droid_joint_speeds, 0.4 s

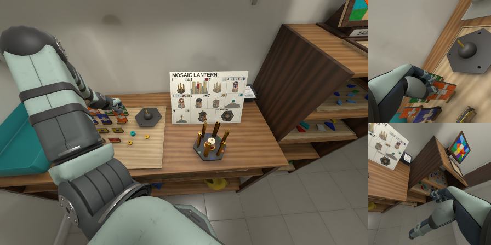R joints 169 53 58 123 79 -21 -25, 404 -250 422, 1 0 -100, 100 0 1, 81, tips 13 -10 103, 18 89 104, 3 90 105, -11 90 102. L joints 150 44 -53 104 -19 9 -34, 341 612 118, -5 8 -100, -87 -49 1, 0, tips 13 -33 104, 20 -46 105, 3 -45 106, -8 -34 52. Torso joints 738. Base. Head 33 53. Camera 115 43 684, 51 33 -80, 55 -84 0

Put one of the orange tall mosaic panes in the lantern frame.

[0.00, -0.01, 0.00, 0.00, 0.00, 0.00, 0.00, 0.00, 0.000, 0.000, 0.000, 0.000, 0.000, 0.000, 0.000, 0.000, 0.000, 0.000, 0.000, 0.000, 0.11, -0.59, -0.05, 0.46, -0.48, -0.34, -0.58, 1.00, 0.000, 0.000, 0.000, 0.000, 0.000, 0.000, 0.000, 0.000, 0.000, 0.000, 0.000, -0.008, 0.000, 0.000, 0.000, 0.000, 0.00, 0.00]
